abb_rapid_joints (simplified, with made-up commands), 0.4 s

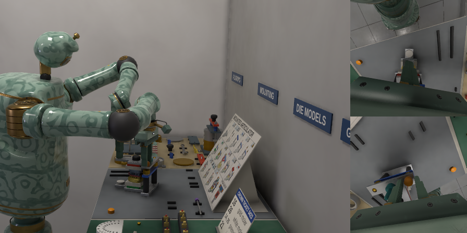R joints 100 22 -87 104 -126 113 68, 447 -49 983, 0 0 -100, -38 -92 0, 31. L joints 126 17 -111 124 -97 77 -132, 344 36 982, 0 -1 -100, 49 87 -1, 0. Torso joints 293. Base. Camera 441 -1477 1426, 7 98 -19, 100 -7 3
T_ROB_R: MoveAbsJ [100.0,21.8,-87.4,103.9,-125.8,113.1,67.6], v10, fine, tool0;
T_ROB_R: g_MoveTo 30.6;
T_ROB_L: MoveAbsJ [125.6,17.0,-110.9,123.8,-96.8,77.5,-131.9], v10, fine, tool0;
T_ROB_L: g_MoveTo 0.0;
Set_torso [292.7];
Set_base [0.0,0.0,0.0];

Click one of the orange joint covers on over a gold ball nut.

T_ROB_R: MoveAbsJ [102.3,23.2,-86.4,105.6,-124.0,115.0,66.6], v60, fine, tool0;
T_ROB_L: MoveAbsJ [127.7,19.1,-109.1,126.4,-95.0,79.1,-129.1], v60, fine, tool0;
Set_base [-0.1,0.0,0.0];
